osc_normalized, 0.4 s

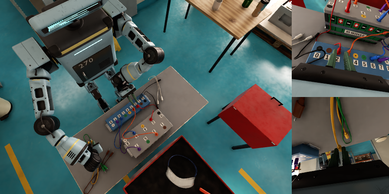R 431 -323 76, -64 10 -76, -16 -99 0, 11. L 381 73 93, 78 -1 -62, 0 -100 0, 22. Base. Camera 734 -132 1149, -29 26 -92, 63 77 2

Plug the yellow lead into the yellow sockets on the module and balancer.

[0.005, 0.027, 0.617, -0.039, -0.223, 0.064, 1.00, -0.010, -0.226, 0.214, 0.005, 0.018, -0.153, 0.46, 0.000, 0.000, 0.000]
